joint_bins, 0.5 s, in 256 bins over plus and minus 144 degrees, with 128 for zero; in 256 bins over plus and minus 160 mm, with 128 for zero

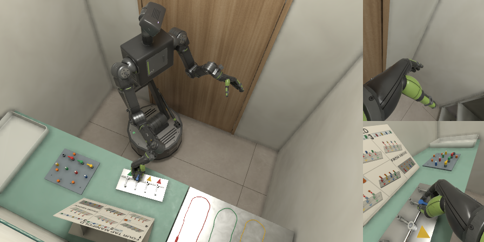R joints 29 8 10 83 -54 -96 126, 508 -509 55, 48 -54 -69, -74 -67 0, 3, tips 16 33 124, 16 58 125, 7 45 62, -10 43 56, -22 42 51. L joints 15 13 -3 131 -13 -87 98, 522 279 183, 82 -30 -49, -29 -95 9, 96, tips 15 12 123, 21 -106 124, 4 -106 125, -13 -107 122, -28 -104 102. Torso joints 470. Base. Camera 1001 -687 1542, -35 36 -86, 68 73 3

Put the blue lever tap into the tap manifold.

128 128 128 128 128 128 128 50 125 98 137 123 158 137 128 127 131 128 126 130 128 127 129 128 128 128 128 128 128 128 255 128 128 128 128 128 128 128 128 128 128 128 128 128 128 128 128 128 128 128
